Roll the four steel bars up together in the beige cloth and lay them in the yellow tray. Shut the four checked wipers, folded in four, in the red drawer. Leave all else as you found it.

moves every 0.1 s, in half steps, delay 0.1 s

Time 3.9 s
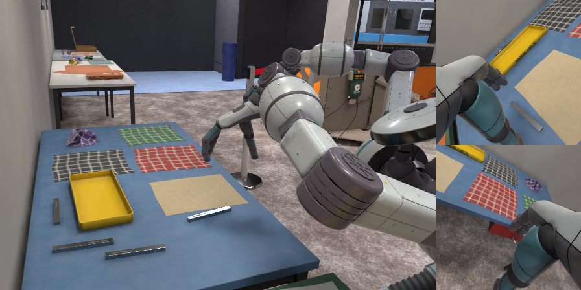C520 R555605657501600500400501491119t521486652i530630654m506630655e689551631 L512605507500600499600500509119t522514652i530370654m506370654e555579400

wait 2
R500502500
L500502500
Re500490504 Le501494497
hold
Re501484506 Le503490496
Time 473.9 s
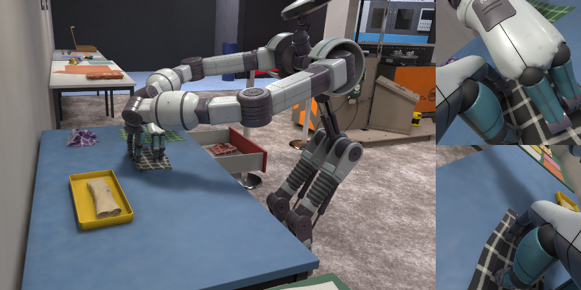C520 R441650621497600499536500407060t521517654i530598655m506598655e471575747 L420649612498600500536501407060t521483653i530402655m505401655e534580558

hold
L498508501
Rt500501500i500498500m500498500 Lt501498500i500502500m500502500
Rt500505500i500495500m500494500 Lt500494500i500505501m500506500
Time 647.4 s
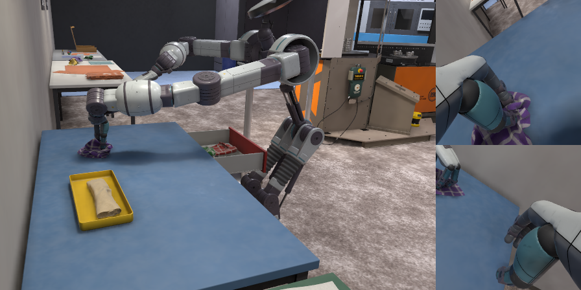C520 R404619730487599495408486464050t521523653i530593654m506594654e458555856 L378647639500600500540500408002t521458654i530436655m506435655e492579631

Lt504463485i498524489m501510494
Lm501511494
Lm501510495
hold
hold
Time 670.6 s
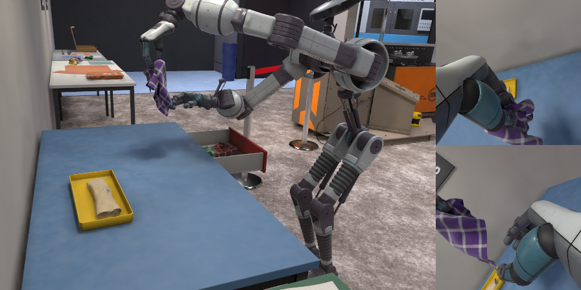C520 R465601643458509409409500542039t521528653i530588655m506588655e541634783 L437556626500600500569500572000t518456654i530438655m505436654e563519608

hold
hold
hold
hold
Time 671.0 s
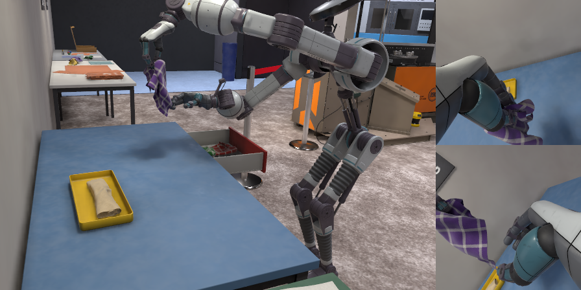C520 R465601642458509409409500542039t521528653i530588655m506588655e541634783 L437556626500600500569500572000t518456654i530438655m505436654e563519608

hold
hold
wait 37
R486502485495492503500
R473504471486484504500e508512483
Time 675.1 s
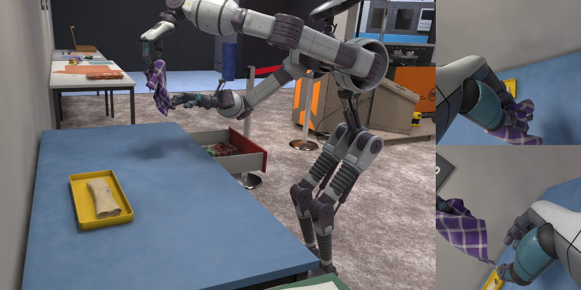C520 R465601642459508409409500541039t521528653i530588655m506588655e541634782 L437555626500600500569500572000t518456654i530438655m505436654e563519608

R466504465485480505500e517524470
R467504467487482506500e522530463
R473502471489486505500e520528457
R480502472492490502500
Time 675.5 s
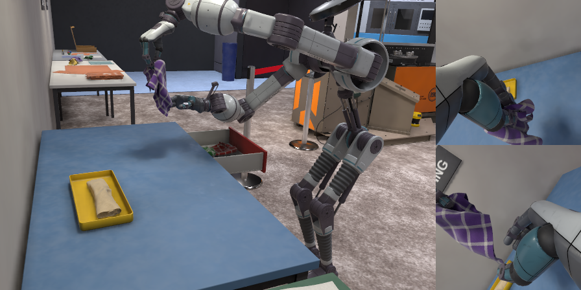C520 R458601634472498404404500528039t521528653i530588655m506588655e544639775 L437556626500600500569500572000t518456654i530438655m505436654e563519608

R487500473496496502500
R490496474
R492498475
R492496475
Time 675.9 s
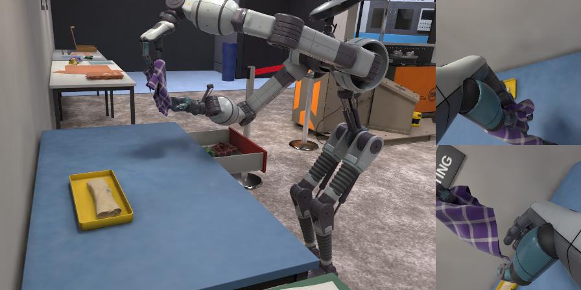C520 R456601628475495403403500525039t521528653i530588655m506588655e544640769 L437555626500600500569500572000t518456654i530438655m505436654e563519608

R494498474
R492498475
R493496472e493496472
R492496475e493494477
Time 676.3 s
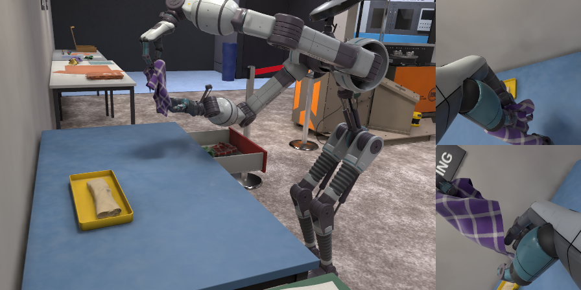C520 R454600623475495403403500525039t521528653i530588655m506588655e543639762 L437556626500600500569500572000t518456654i530438655m505436654e563520608

R495500485e496496486
hold
hold
hold
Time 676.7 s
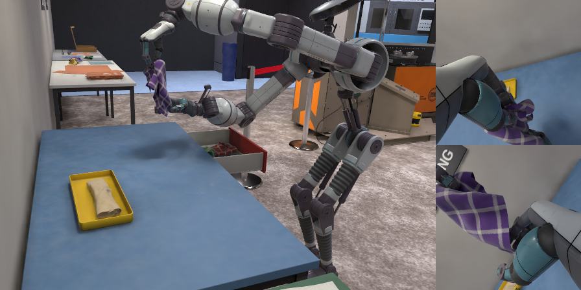C520 R453600620475495403403500526039t521528653i530588655m506588655e542639761 L437556626500600500569500572000t518456654i530438655m505436654e563520608

hold
hold
hold
hold
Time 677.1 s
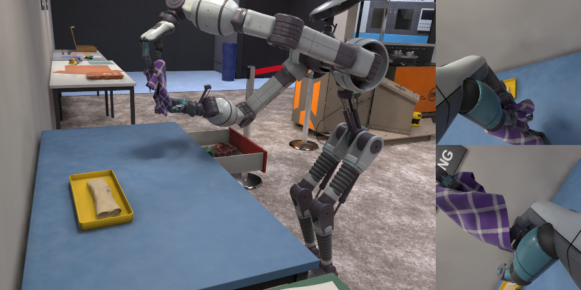C520 R453600620474495403403500526039t521528653i530588655m506588655e542639761 L437556626500600500569500572000t518456654i530438655m505436654e563519608

hold
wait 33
Rt500502500i500498500m500499500
Rt500505500i500495500m500495500
Rt500506500i500494500m500494500
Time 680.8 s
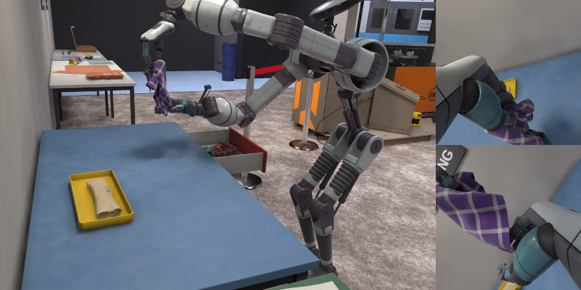C520 R453600620474495403403500526036t522530653i530586655m506587655e542639761 L437556626500600500569500572000t518456654i530438655m505436654e563519608

Rt500505500i500494500m500494500
Rt500505500i500494500m500494500
Rt500504500i500494500m500494500
Rt500504500i500494500m500494500
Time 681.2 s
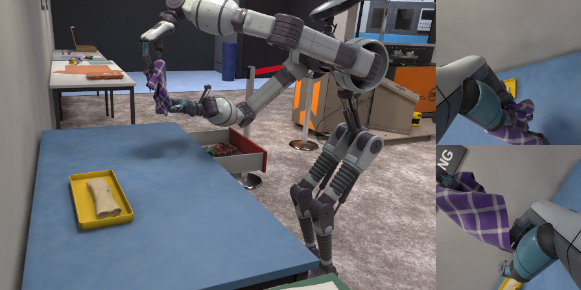C520 R453600620474495403403500526023t522536653i530579655m506580655e542639761 L437556626500600500569500572000t518456654i530438655m505436654e563519608

Rt500505500i500494500m500494500
Rt500505500i500493500m500494500
Rt500505500i500493500m500494500
Rt499505500i500493500m500494500
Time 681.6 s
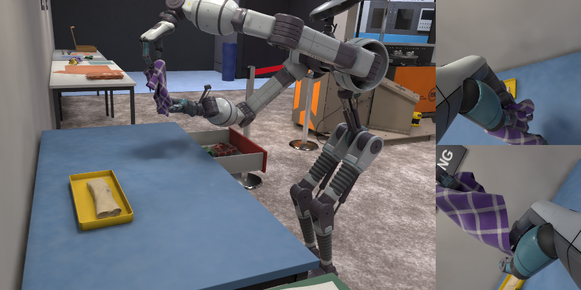C520 R453600620474495403403500526008t522542654i530570655m506571655e542639761 L437556626500600500569500572000t518456654i530438655m505436654e563519608

Rt499505500i500493500m500494500
Rt500505500i500493499m500494499
Rt500506500i500494499m500494500
Rt500506500m500495500
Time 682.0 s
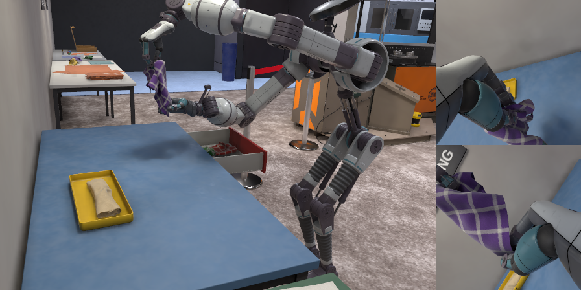C520 R453600620474495403403500526000t521546654i530565656m506565655e542639761 L437556626500600500569500572000t518456654i530438655m505436654e563519608

hold
Rt502514496i499491497m500495498
Rt503526490i499484493m501491495
Rt505536484i498476489m501488493
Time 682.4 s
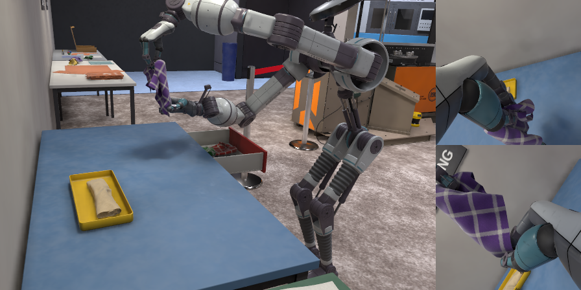C520 R453600620474495403403500526000t520547655i530564655m506562655e542639761 L437556626500600500569500572000t518456654i530438655m505436654e563519608

Rt505537484
Rt505535485
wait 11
R499488516512498497500 L501502493500506500500
R498476532523498493500 L504502485500514500500
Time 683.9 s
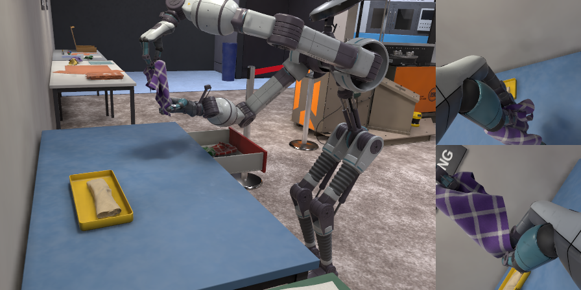C520 R454600620475496403403500525000t519549654i531562655m505561655e540636763 L437556626500600500570500572000t518456654i530438655m505436654e564520607

R497468539530498493500 L504502480500516500500
R499474536531496492500e437408568 L507502481500516500500
R497472537531496492500e441404563 L507502481501516502500
R496474537531496492500e451408554 L504504480501516502500
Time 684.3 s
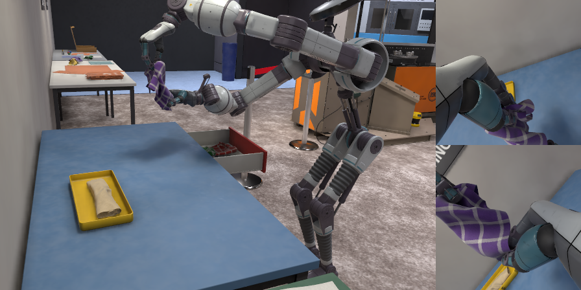C520 R453595628476517404403500524000t519549654i531562655m505561655e528619777 L438556622500600499578500563000t518456654i530438655m505436654e567521601

R497474537531494492500e458414547 L505506482502516499500
R495472536531492494500e462416542 L506504484502516499500
R495470536529488500500e470418543 L506506488500514500500
R494468534527484505500e477422544 L505508491500514500500
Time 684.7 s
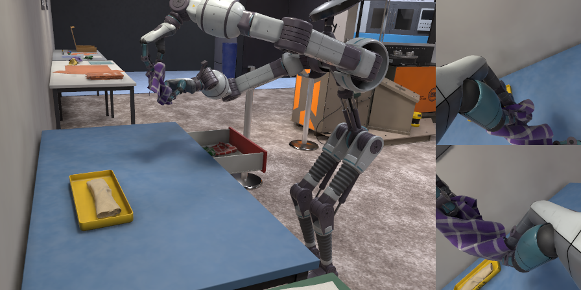C520 R452591636481539410402499520000t519550654i531562655m505561655e520602786 L439557619500600500585500553000t518456654i530438655m505436654e570523596

R491466533526480508500e481424544 L506508493500514500500
R493468532524480509500e484426541 L506508495500516500500
R493468532524480509500 L507508492500516500500
R493468532524480509500 L506508490503514501500
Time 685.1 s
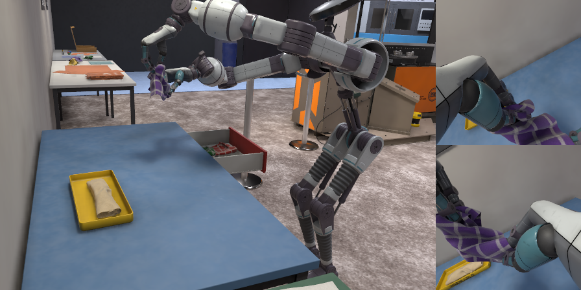C520 R451584644491555417401489504000t518550654i531562655m505562655e516587795 L440559617500600499591500542000t518456654i530438655m506436654e572525591

R492466530523480507500 L507508492503514501500
R492468530523480507500 L507510492500516500500
R493468532524480509500 L506508493500516500500
R494472529523482507500 L506508493500514500500
